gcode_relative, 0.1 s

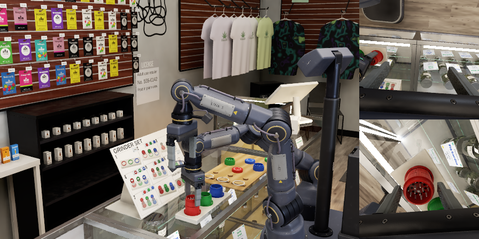R 406 251 75, 0 0 -100, 87 -49 0, 67. L 309 472 323, 0 0 -100, 0 100 0, 110. Base. Camera -368 1510 748, 54 -81 -23, -83 -55 0

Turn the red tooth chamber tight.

T1 G91 G1 X-0.1 Y0.2 Z-0.4 A0.0 B0.0 C0.0 S32.7
